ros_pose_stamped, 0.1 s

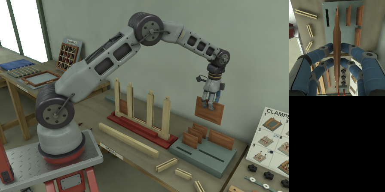R 100 -695 346, 0 0 -100, 39 -92 0, 9, tips 19 -12 147, 18 13 146, -18 12 147, -18 -12 146. Base. Camera -582 21 872, 79 -41 -45, -45 -89 1
pose: {position: {x: 0.0999, y: -0.6951, z: 0.3456}, orientation: {x: 0.980, y: 0.197, z: 0.001, w: 0.002}}
gripper: {position: 0.0086}
thumb: {thumb_x: 0.0186, thumb_y: -0.0116, thumb_z: 0.1466}
index: {index_x: 0.0184, index_y: 0.0131, index_z: 0.1462}
middle: {middle_x: -0.0184, middle_y: 0.0123, middle_z: 0.1466}
ring: {ring_x: -0.0184, ring_y: -0.0124, ring_z: 0.1461}
base: {forward: 0.0000, left: 0.0000, turn_left: 0.000}

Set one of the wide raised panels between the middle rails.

pose: {position: {x: 0.1387, y: -0.6701, z: 0.3746}, orientation: {x: 0.982, y: 0.191, z: 0.003, w: 0.000}}
gripper: {position: 0.0000}
thumb: {thumb_x: 0.0185, thumb_y: 0.0008, thumb_z: 0.1417}
index: {index_x: 0.0184, index_y: -0.0031, index_z: 0.1390}
middle: {middle_x: -0.0184, middle_y: -0.0056, middle_z: 0.1383}
ring: {ring_x: -0.0184, ring_y: 0.0037, ring_z: 0.1389}
base: {forward: 0.0001, left: 0.0001, turn_left: 0.000}
